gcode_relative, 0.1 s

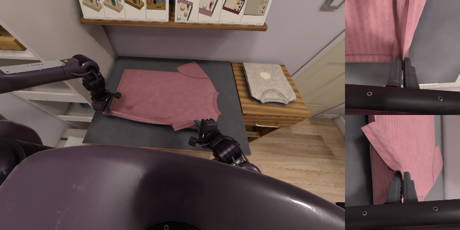R 366 -51 146, 68 41 -61, 63 9 77, 3. L 382 443 60, -14 12 -98, -99 -10 13, 3. Base. Head 11 62. Camera 117 14 662, 46 9 -88, 20 -98 0

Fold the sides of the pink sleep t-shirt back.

T1 G91 G1 X11.3 Y1.1 Z3.2 A-0.2 B1.5 C-0.1 S1.1
T2 G91 G1 X2.9 Y0.1 Z1.3 A0.1 B0.5 C0.0 S0.8
